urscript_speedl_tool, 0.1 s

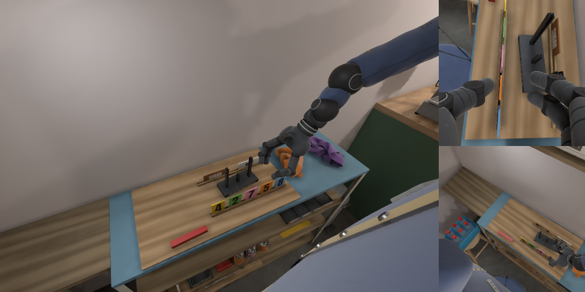R 181 544 478, -49 87 -10, -39 -11 91, 48, tips 0 -36 176, 15 34 178, -15 34 178. Camera 701, -1 68 74, 100 1 0

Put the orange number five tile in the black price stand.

speedl(in_tool([-0.009, -0.022, 0.021, 0.01, 0.01, 0.09]), a=5)
rq_move(175)
set_thumb([0.000, 0.000, 0.000])
set_index([0.000, 0.000, 0.000])
set_middle([0.000, 0.000, 0.000])
